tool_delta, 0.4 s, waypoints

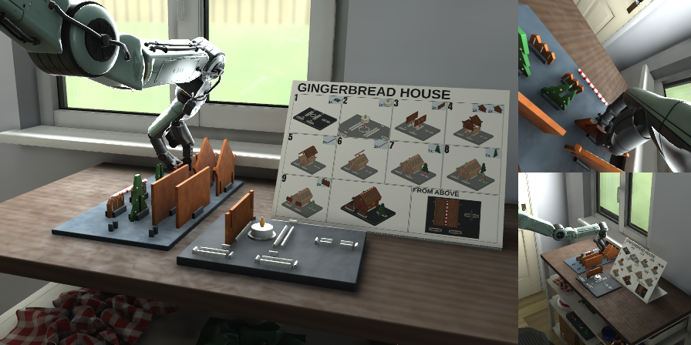R -170 285 1103, 26 93 27, -93 17 32, 1, tips 19 45 149, 30 65 151, 8 66 149, -13 50 70. Base. Camera 351, 1 26 97, 100 -2 0

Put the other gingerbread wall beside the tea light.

R489503460500499500499t502518494i498490496m500493497r500501498 B501500501
